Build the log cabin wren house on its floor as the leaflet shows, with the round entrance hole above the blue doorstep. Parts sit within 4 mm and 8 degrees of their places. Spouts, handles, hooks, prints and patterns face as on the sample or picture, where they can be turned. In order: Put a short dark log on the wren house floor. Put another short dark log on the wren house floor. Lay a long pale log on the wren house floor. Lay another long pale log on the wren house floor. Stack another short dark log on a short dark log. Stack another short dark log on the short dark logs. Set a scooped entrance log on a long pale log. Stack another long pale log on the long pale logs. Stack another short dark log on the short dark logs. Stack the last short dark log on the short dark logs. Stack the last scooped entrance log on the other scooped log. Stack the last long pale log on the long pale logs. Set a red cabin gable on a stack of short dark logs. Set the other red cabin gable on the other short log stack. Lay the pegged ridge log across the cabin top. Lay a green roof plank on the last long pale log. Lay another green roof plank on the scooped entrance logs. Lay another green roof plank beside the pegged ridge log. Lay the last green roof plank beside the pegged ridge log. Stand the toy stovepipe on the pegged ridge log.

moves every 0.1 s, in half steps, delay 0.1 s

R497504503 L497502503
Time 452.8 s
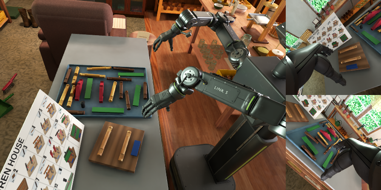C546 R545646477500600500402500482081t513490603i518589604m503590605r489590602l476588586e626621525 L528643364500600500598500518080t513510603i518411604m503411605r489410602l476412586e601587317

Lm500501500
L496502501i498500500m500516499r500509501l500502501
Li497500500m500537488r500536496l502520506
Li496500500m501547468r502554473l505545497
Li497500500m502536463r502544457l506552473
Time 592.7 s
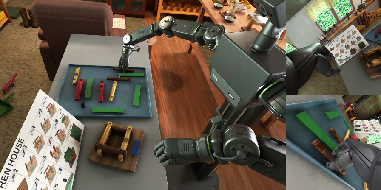C546 R490711505479598500498500400015t513520605i513559605m505537562r492534556l482532550e552625504 L527622308475596514597525499018t513482604i513439605m505463562r492466556l482467550e629590269

R500500494t500506500i500496500
Rt500506499i500496500
Rt500504499i500496500
Rt500505499i500497499l500500499
R500500497t501508498i501493498m500500498r500500498l500500498
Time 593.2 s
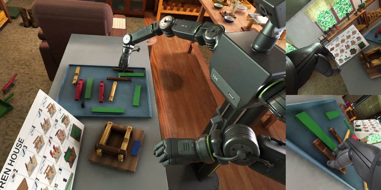C546 R490711505479598501498500400008t512526605i513555606m505537562r492534556l482532550e552625504 L527622308475596514597525499018t513482604i513439605m505463562r492466556l482467550e629590269

Rm500500497
Rt501509498i501492498r500500497l501500498
Rm500500497l501500498
Rr500500498
Rm500500497r500500498l500500498
hold
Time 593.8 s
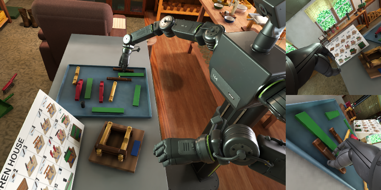C546 R490711505479598501498500400007t512527605i513555605m505537557r492534552l483533547e552625504 L527622308475596514597525499018t513482604i513439605m505463562r492466556l482467550e629590269

Rm500500498r500500498l500500498
R500498497
R501488496
R500476494m500500499r500501499l500501499
R498454487500502500500
R496436479
R493418456500506500500
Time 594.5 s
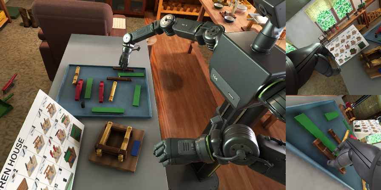C546 R490708505479598501497500400007t512527605i513555605m505537555r492534549l482533544e553623506 L527622308475596514597525499018t513482604i513439605m505463562r492466556l482467550e629590269

R488408435500508500500r500501499l500501499
R484406408500510500500
R481410391500510500500
R479420376500512500500
R479430367499512499500
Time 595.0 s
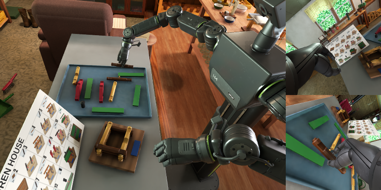C546 R488690491479598503492501400007t512527605i513555605m505537555r492535548l482535543e561612512 L527622308475596514597525499018t513482604i513439605m505463562r492466556l482467550e629590269

R482440359497514500500
R485448356497514500500
R489456352499514501500
R493462350500514500500
R496470347500514500500
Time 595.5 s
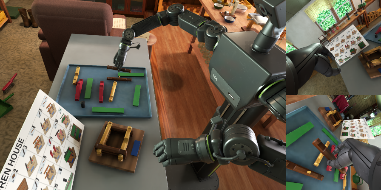C546 R485680467479598504484501401007t512527605i513555605m505537555r492535548l482535543e559611512 L527622308475596514597525499018t513482604i513439605m505463562r492466556l482467550e629590269

R499474347499514499500
R502480347497514500500
R506486346497516500500
R512490346499516501500
R515494346499516501500
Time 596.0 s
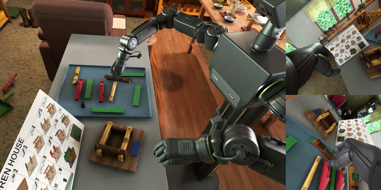C546 R485675436480598506474501404007t512527605i513555605m505537555r492535548l482535543e548614504 L527622308475596514597525499018t513482604i513439605m505463562r492466556l482467550e629590269

R519500347499514501500
R522506347499514501500
R526512348500514500500
R529518348500514500500
R532526351500514500500e444540400
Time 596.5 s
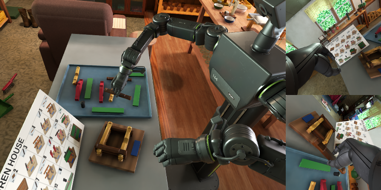C546 R489676408481598508465501406007t512527605i513555605m505537555r492535548l482535543e535620489 L527622308475596514597525499018t513482604i513439605m505463562r492466556l482467550e629590269

R536534356499514501500e453544397
R536542364499512501500e463546398
R535550377499512501500e472548403
R530554398e484548417
R525554421499508501500
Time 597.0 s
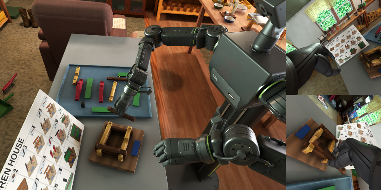C546 R495682384481598510458501409007t512527605i513555605m505537555r492535548l482535543e528627472 L527622308475596514597525499018t513482604i513439605m505463562r492466556l482467550e629589269

R519548446
R511538466500504500500
R506526480
hold
hold
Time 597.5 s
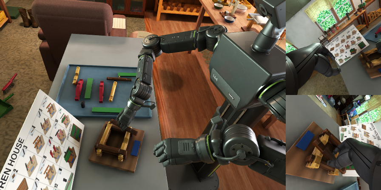C546 R498691373481598510454501411007t512527605i513555605m505537555r492535548l482535543e527634462 L527622308475596514597525499018t513482604i513439605m505463562r492466556l482467550e629589269

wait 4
R499502499
hold
R499504499
hold
hold
B500496503
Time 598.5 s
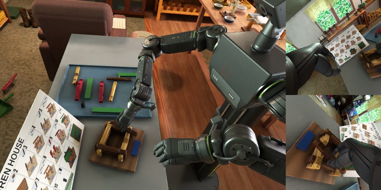C546 R499691373481598510454501411007t512527605i513555605m505537555r492535548l482535543e527635462 L527622308475596514597525499018t513482604i513439605m505463562r492466556l482467550e629589269

B500486513
B500471527
B501456540
B502446548
R496502504 B502442552
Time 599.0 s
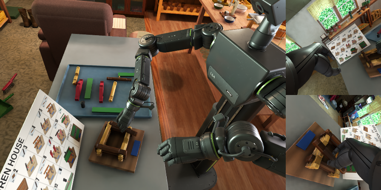C546 R498691373481598509460501408007t512527605i513555605m505537555r492535548l482535543e520635465 L530622310474596513597525506018t513482604i513439605m505463562r492466556l482467550e634589280

B502444551
R501500493500500500500 B502449546
B502460537
R503500494 B501474524
B501489511
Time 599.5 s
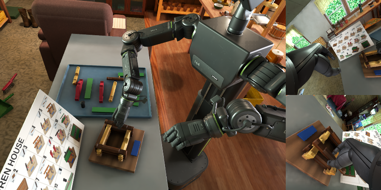C546 R492692377480598505477501403007t512527605i513555605m505537555r492535548l482535543e499635471 L535623320473596508594525523018t513482604i513439605m505463562r492466556l482467550e645589309

hold
hold
hold
hold
hold
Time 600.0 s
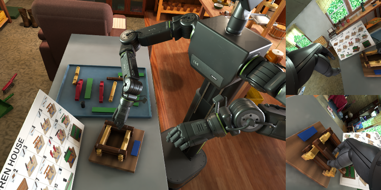C546 R493691376479598505478501402007t512527605i513555605m505537555r492535548l482535543e498635472 L537622320472596508594525523018t513482604i513439605m505463562r492466556l482467550e645589310

R499506507
R501510510497500500500
R503514511
R502516513496500501500
R500518508
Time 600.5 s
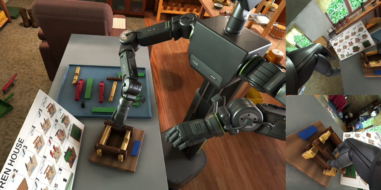C546 R492692377480598504478500402007t512527605i513555605m505537555r492535548l482535543e499635473 L536623320472596508594525523018t513482604i513439605m505463562r492466556l482467550e645589310

R500518506
R500516503
R500514503
R501512504
R501510504
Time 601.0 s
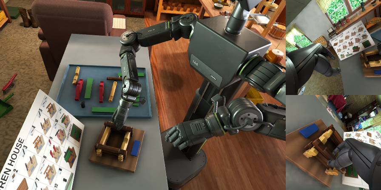C546 R492695378479598503478499402007t512527605i513555605m505537555r492535548l482535543e499637474 L536623320472596508594525523018t513482604i513439605m505463562r492466556l482467550e645589310

R501508504 L501500504
Rt501506498i501494498
Rt500502500i500498500
R500504503t500499500i500501500
Rt500499500i500501500
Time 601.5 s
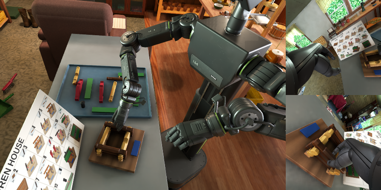C546 R492697378479598503478499402007t512526605i513555605m505537555r492535548l482535543e500637474 L537623320472596508594525523018t513482604i513439605m505463562r492466556l482467550e645589310

Rt500498500i500502500
Rt500498500i500502500
Rt500493500i500505500m500500501r500500501l500500501
Ri500504500m500500504r500499504l500499503
Ri500502500m500500505
Rm500500505r500500502l501498503
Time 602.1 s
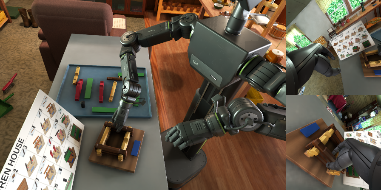C546 R492697378479598503478499402017t512519605i513561605m505537557r492534551l482534545e500637474 L536623320472596508594525523018t513482604i513439605m505463562r492466556l482467550e645589310

Ri500499500m500500504r500500502l501499503
Rt501500500m500500502
Rm500500502
Rr500500502l500500501
Rl500500501
Rl500500501
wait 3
R501500504
R503500508
hold
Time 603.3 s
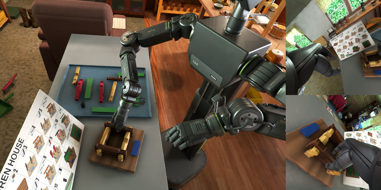C546 R492697378479598503478499402018t513518605i513560605m505537562r492534555l482533550e500637474 L536623320472596508594525523018t513482604i513439605m505463562r492466556l482467550e645589310

hold
hold
hold
R501490504 L500508503503498500500
R500478506 L497518500507496499500
R490464518500504500500 L493532499514494500500
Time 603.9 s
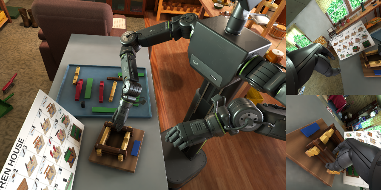C546 R492696379479598503478499402018t513518605i513560605m505537562r492534555l482533550e500637474 L536623320472596508594525524018t513482604i513439605m505463562r492466556l482467550e645589310

R478458534499510499500 L489542494521492498500
R459456561500518497500 L486554492530490498500
R441460585499524496500 L483564489537486500500
R429466604500530494500e499462578 L480570486542484500500
R420474615499534493500e505462583 L477574483545484500500
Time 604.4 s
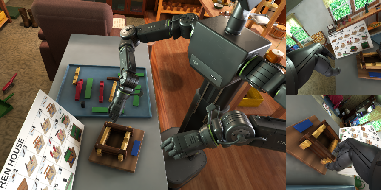C546 R486688387481598505469498405018t513518605i513560605m505537562r492534555l482533550e498633482 L534632319472593523592519533018t513482604i513439605m505463562r492466556l482467550e643591309

R416480619497538494500e509462582 L476574482547484501500
R413484622497540494500e515468579 L474574480548482503500
R412490624497542494500 L473572482547482504500
R412492624497542494500 L473570482542482505500
R412496624497542494500 L476564482537484505500
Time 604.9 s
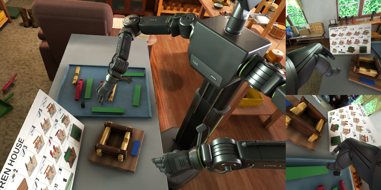C546 R470685410487599507446499416018t513518605i513560605m505537562r492534555l482533550e501626499 L529645315468582548588507547018t513482604i513439605m505463562r492466556l482467550e638595307

R412500624497544494500 L479554485530486504500
R413504625497544494500 L483542489523490503500
R413504625496546496500 L489530494517492503500
R413508625496546496500 L492518500
R413510625493546496500 L497510503504498501500
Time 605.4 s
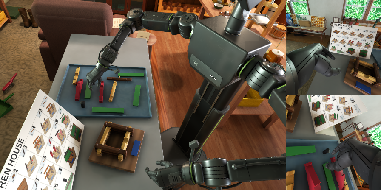C546 R453685433493599508425499434018t513518605i513560605m505537562r492534555l482533550e506622511 L525654312462571559584500554018t513482604i513439605m505463562r492466556l482467550e633602306

R413514625493544496500e509488517
R413516625494544497500
R413518625494542497500
R413522625494542497500
R415528624494542497500
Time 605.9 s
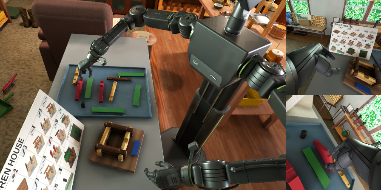C546 R435688458498600504408500461018t513518605i513560605m505537562r492534555l482533550e509619516 L524655312461570560584499555018t513482604i513439605m505463562r492466556l482467550e633603306

R416532622496540499500
R422540617496538499500
R427544608496534501500
R438546591496528501500
R451548572499522501500
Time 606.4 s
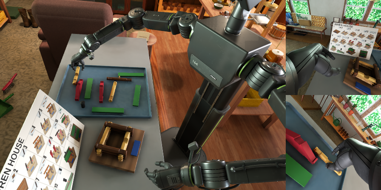C546 R421694477500600501401500483018t513518605i513560605m505537562r492534555l482533550e507622514 L524655312461570560584499555018t513482604i513439605m505463562r492466556l482467550e633603306

R466542551499516501500
R479534533500512500500
R490522518
R496514510
hold
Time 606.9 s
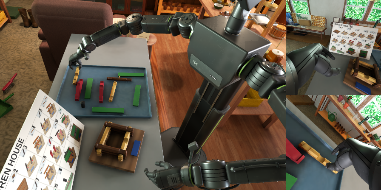C546 R415700486500600500400500492018t513518605i513560605m505537562r492534555l482533550e505627507 L524655312462570560584499555018t513482604i513439605m505463562r492466556l482467550e633603306

hold
hold
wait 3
L503498508
L506496511
hold
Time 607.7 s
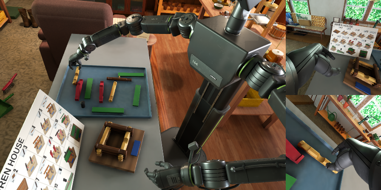C546 R415701486500600500400500493018t513518605i513560605m505537562r492534555l482533550e505628507 L524655312462570560584499555018t513482604i513439605m505463562r492466556l482467550e633603306

hold
hold
hold
R503512503499500501500
R503522503
R504536501
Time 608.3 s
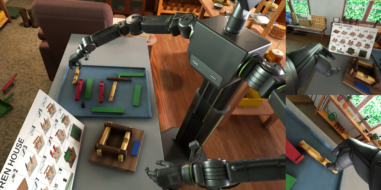C546 R415701486500600500400500493018t513518605i513560605m505537562r492534555l482533550e505628506 L525655313462570560584499555018t513482604i513439605m505463562r492466556l482467550e633602306

R503542500
R503544500
R501540501
R501532504
R503522503
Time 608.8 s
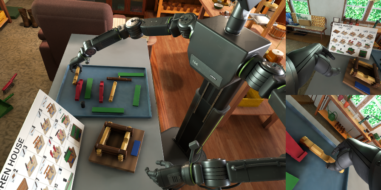C546 R415708486500600500400500493018t513518605i513560605m505537562r492534555l482533550e505632503 L525655313462570560584499555018t513482604i513439605m505463562r492466556l482467550e633602306

hold
hold
R501504501
Rt500505500i500497500
Rt500507500i500495500
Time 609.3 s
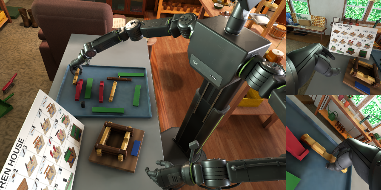C546 R415710486500600500400500493018t513518605i513560605m505537562r492534555l482533550e504634501 L525655313462570560584499555018t513482604i513439605m505463562r492466556l482467550e633602306

Ri500495500
Rt500506500i500494500
Rt500506500i500494500
Rt500502499i500498499
Rt500506498i501494498m500500499
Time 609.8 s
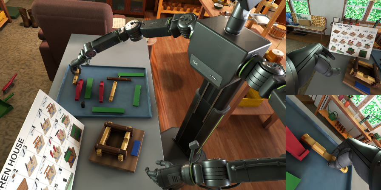C546 R415710485500600500400500493008t513525605i513555606m505537562r492534555l482533550e504634501 L525655313462570560584499555018t513482604i513439605m505463562r492466556l482467550e633602306

Rt500511496i501490496m500500497r500500498l500500498
Rt500512496i501489497l501500498
Rt501511497m500500497r500500498
Rm500500497r500500498l501500498
Ri502489497r500500498
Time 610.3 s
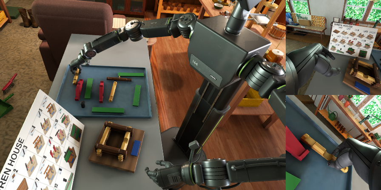C546 R415711486500600500400500493007t513526604i513554605m505537559r492534553l483533548e504634501 L525655313462570560584499555018t513482604i513439605m505463562r492466556l482467550e633602306

Rm500500497r500500498l500500498
hold
Rm500500498r499500498l500500498
R503500503m500500498r499500498
R503490503 L500498508
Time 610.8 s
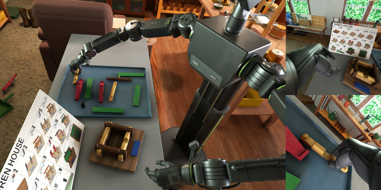C546 R415710486500600500400500493007t513526605i513554605m505537555r492534550l483533545e504634501 L525655313462570560584499555018t513482604i513439605m505463562r492466556l482467550e633602306

R503476503499500501500m500501498r500501498l500501499e496480510 L499496513501502501500
R504456499493500501500 L494494520501504504500
R506438491487500502500 L490492524501506504500
R511416480479498502500 L485488533503508506500
R517398469472496503500 L482486538504510507500
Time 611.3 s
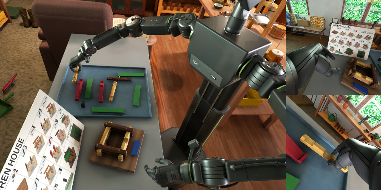C546 R415702484499600495400498493007t513526605i513554605m505538553r492535548l482534544e505628507 L523654315462569561585501552018t513482604i513439605m505463562r492466556l482467550e632603306

R524388453463496503500 L479484544506512508500
R531386438458494503500 L478484545507514510500
R536392423455494503500 L478486545509514508500
R542398412452494503500 L476488544509514508500
R547410404449494503500 L476488544509514508500
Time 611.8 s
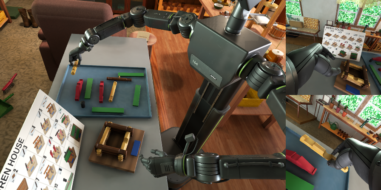C546 R420683473497596473401494491007t513526605i513554605m505538553r492535548l482534544e509620517 L519651322464565567589503546018t513482604i513439605m505463562r492466556l482467550e630605306

R553420398449494503500 L476486544507514510500e469518500
R556432395446494503500 L478486543507514510500e470524502
R557442394448494502500 L478488543507514510500e470522502
R561450392446494500500e504498504 L479488541509514508500
R563456394446494500500e499502499 L479490541509514508500
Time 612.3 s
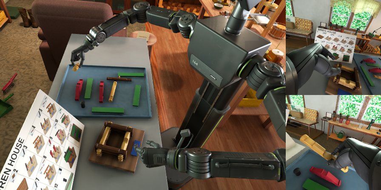C546 R430667450496581441401488490007t513526605i513554605m505538553r492535548l482534544e514616523 L514648331467558574593506536018t513482604i513439605m505463562r492466556l482467550e624610306

R566462393446492500500 L479490541509514508500
R570468392448492502500 L479490541509514508500
R574474391448492502500 L479490541509514508500
R577480391446492500500 L479490541510514507500e466542509
R577482396445494499500 L478492540510514507500e466548512
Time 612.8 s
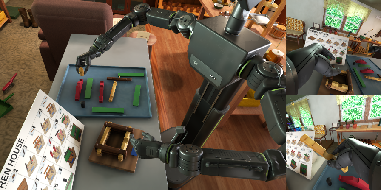C546 R443660428499557418402484490007t513526605i513554605m505538553r492535548l482534544e515623522 L510646338471552580596509528018t513482604i513439605m505463562r492466556l482467550e619614307

R577484402446494498500 L478492543510514507500e465548513
R580488405448496499500 L478492543510514507500e463546514
R580490405448496499500 L478492543510514507500
R586492402448496499500 L478492543510514507500
R587492400448496499500 L478492543510514507500
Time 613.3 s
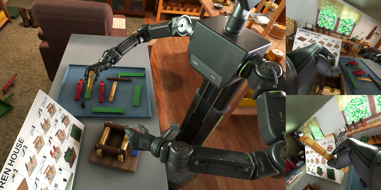C546 R458656407504526403402482492007t513526605i513554605m505538553r492535548l482534544e524650513 L506644345477545586597512519018t513482604i513439605m505463562r492466556l482467550e613622309

R591494396449496498500 L476492544510514507500e458542520
R594496396448496496500 L476492544510514507500
R598498395449496498500 L475492545510514507500
R600498396450496496500 L475492545510514507500
R598498400455496497500 L475492545510514504500e455536529
